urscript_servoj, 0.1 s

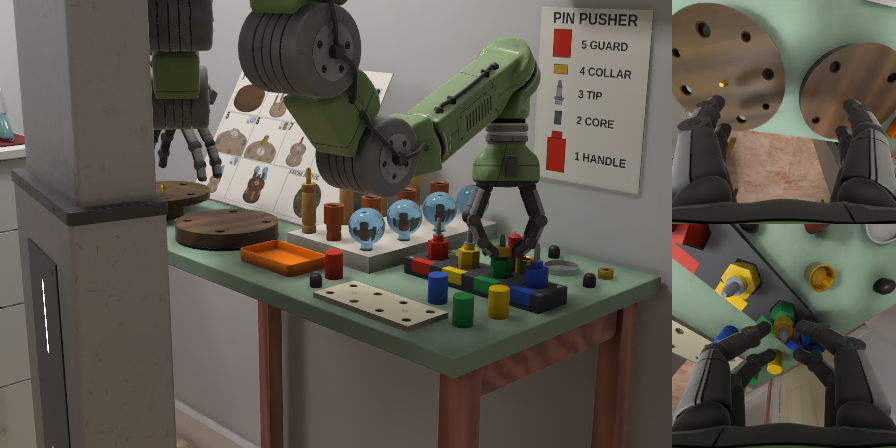R joints -16 -3 32 83 100 163 151, 446 -117 72, -8 -13 -99, 86 -52 0, 27, tips 18 -21 146, 18 21 146, -18 18 145, -18 -18 145. L joints 69 -34 65 82 61 -149 102, 196 494 109, 0 0 -100, 34 -94 0, 126, tips 18 74 147, 18 -74 147, -18 -74 147, -18 74 147. Torso joints 754. Base. Camera -422 -1125 448, 49 84 -25, 86 -50 0
servoj([-0.2840, -0.0515, 0.5509, 1.4488, 1.7402, 2.8496, 2.6341]) # right
rq_move(201) # right
set_thumb([0.018, -0.021, 0.146]) # right
set_index([0.018, 0.021, 0.146]) # right
set_middle([-0.018, 0.018, 0.145]) # right
set_ring([-0.018, -0.018, 0.145]) # right
servoj([1.2009, -0.5977, 1.1333, 1.4391, 1.0614, -2.5971, 1.7810]) # left
rq_move(0) # left
set_thumb([0.018, 0.074, 0.147]) # left
set_index([0.018, -0.074, 0.147]) # left
set_middle([-0.018, -0.074, 0.147]) # left
set_ring([-0.018, 0.074, 0.147]) # left
set_torso([0.754])
set_base([0.000, 0.000, 0.0000])

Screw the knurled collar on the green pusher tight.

servoj([-0.2924, -0.0659, 0.5403, 1.4820, 1.8199, 2.7365, 2.4468]) # right
set_middle([-0.018, 0.021, 0.146]) # right
set_ring([-0.018, -0.021, 0.146]) # right
